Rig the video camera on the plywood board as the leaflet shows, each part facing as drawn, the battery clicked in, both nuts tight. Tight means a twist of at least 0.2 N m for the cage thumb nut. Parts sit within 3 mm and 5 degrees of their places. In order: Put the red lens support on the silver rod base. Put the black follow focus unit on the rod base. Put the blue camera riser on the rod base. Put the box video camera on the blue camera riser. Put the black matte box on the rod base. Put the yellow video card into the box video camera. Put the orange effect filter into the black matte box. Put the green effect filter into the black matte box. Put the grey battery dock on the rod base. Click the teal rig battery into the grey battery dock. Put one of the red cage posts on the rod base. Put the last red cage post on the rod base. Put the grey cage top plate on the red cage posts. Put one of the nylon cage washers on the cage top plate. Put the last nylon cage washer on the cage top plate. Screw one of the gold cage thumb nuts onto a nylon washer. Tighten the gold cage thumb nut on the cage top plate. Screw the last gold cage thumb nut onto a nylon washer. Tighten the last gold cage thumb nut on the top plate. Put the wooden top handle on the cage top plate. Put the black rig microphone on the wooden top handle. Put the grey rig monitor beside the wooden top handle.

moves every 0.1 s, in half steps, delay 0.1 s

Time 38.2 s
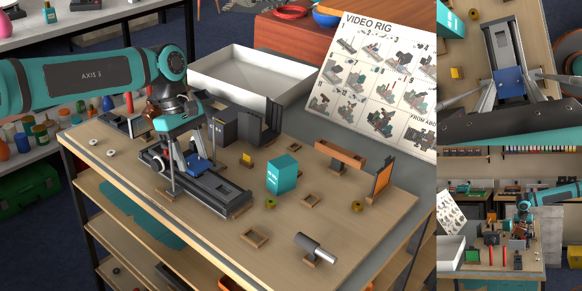C535 R486651450526593473429500429053

R498514499
R498516499
R499514497
hold
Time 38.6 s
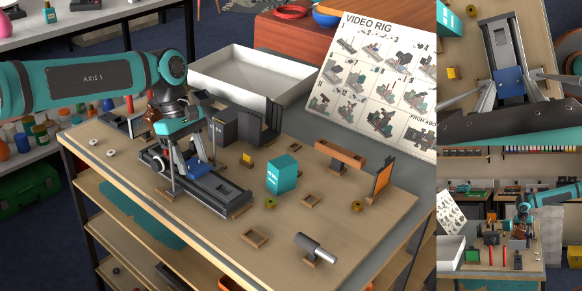C535 R486653450526593473429500430053

hold
R498500499
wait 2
R498500499500500500510
R498500499500500500506
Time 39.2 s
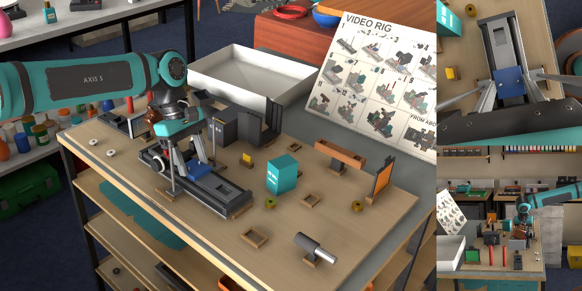C535 R486654450526593473429500429053

hold
hold
hold
hold
hold
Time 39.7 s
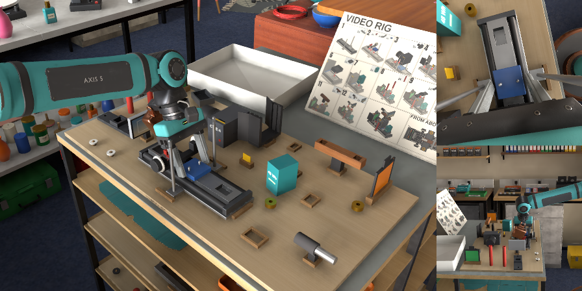C535 R486654450526593473429499429063

hold
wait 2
R499476497
R499448497
R499408497
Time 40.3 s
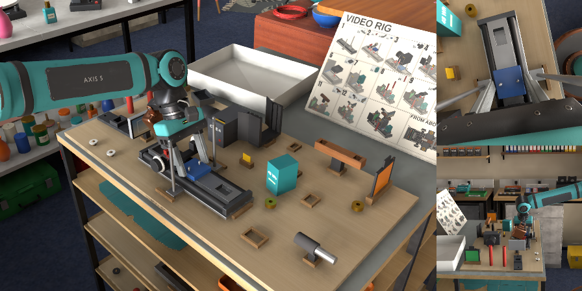C535 R486653450526593473429499429059

R498378499
R498356499
R502350505502500501500
R511376538506500506500
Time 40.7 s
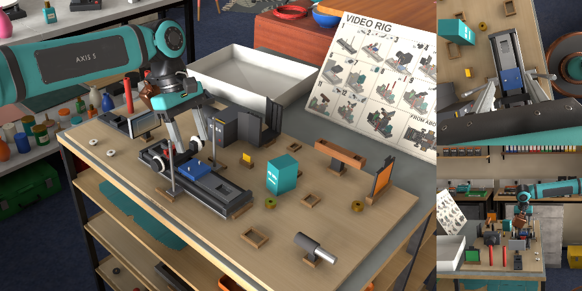C535 R486631450526593474429500429059

R526416578511500513500
R540470619517502518500
R549508642520502522517
R550534652523502524500
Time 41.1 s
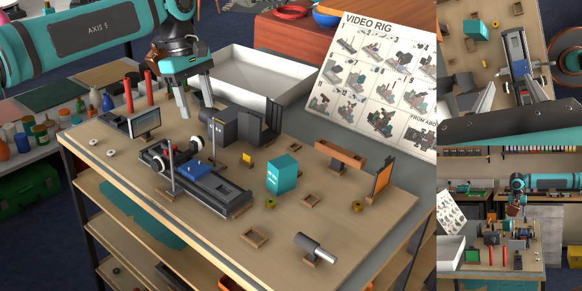C535 R490621462520596479429500430059

R549548651524500522525
R548556644524500522500
R543564632522500519517
R535566612518500517500
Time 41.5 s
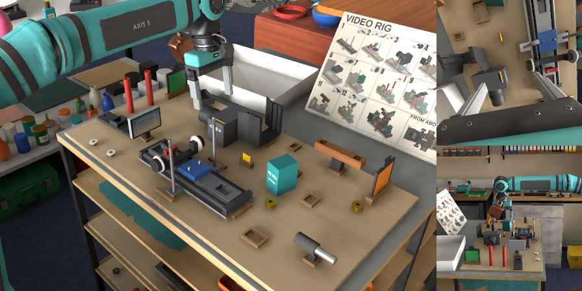C535 R499629485508599492429500430103

R527568589516500513500
R518562560511500508500
R510554532
R503534515504500502500
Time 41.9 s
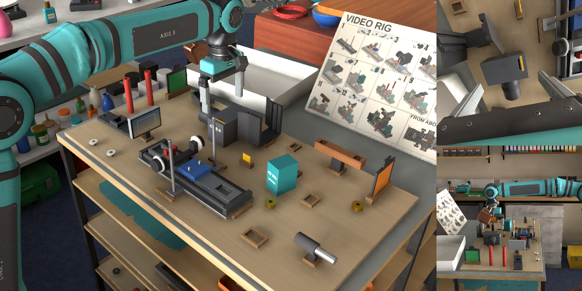C535 R504639499501600499429500430110

hold
hold
R498500499
hold
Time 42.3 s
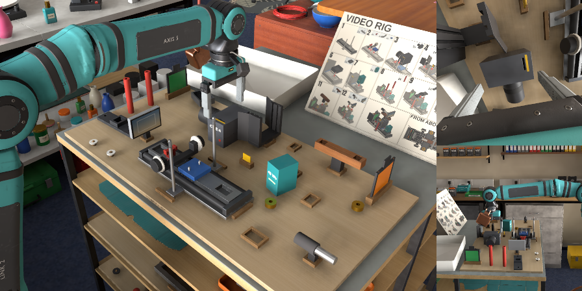C535 R504643500500600500429500430110

hold
R496514498
R495530497
R495544497
R496548498
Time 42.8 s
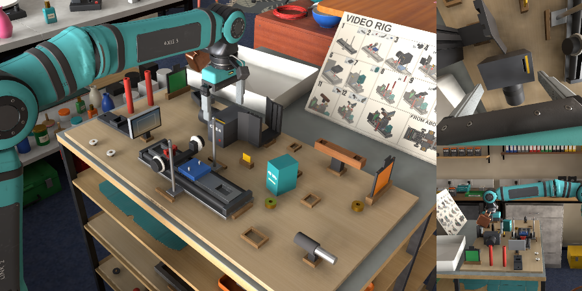C535 R504646500500600500429500430110

R498540499
R498532499
R498518499
hold
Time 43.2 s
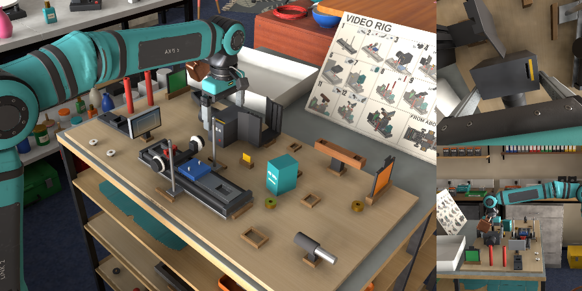C535 R504653500500600500429500430110

hold
R498498499500500500460
R498498499500500500460
R498498499500500500460
